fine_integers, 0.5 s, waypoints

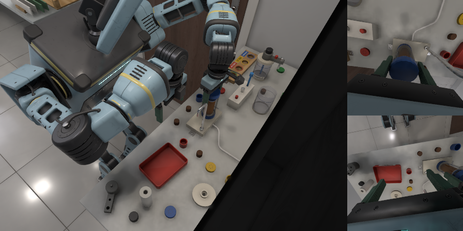R 432 -10 199, 0 0 -100, 0 100 0, 110. L 498 175 128, 0 0 -100, -15 -99 1, 65. Base. Camera 728 -444 821, -34 52 -78, 82 57 2
43194,-988,19851,-6,31385,-24,11000,49755,17466,12803,31277,-2378,-50,6521,0,0,0

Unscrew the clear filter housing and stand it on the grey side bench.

43188,-986,19850,-8,31385,-23,11000,49709,17517,12792,31228,-2348,-102,4724,2,12,3
